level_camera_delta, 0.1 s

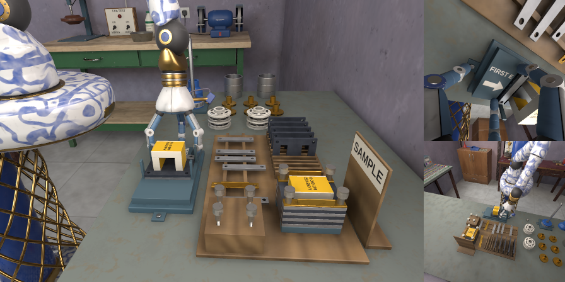R -95 325 584, -2 98 -22, -8 -22 -97, 91, tips 0 -55 147, 46 26 147, -46 26 147. Base. Camera 355, -2 47 88, 100 3 0

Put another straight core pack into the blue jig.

R500500496500500500504t500499500i503502500m498502500 B500500500
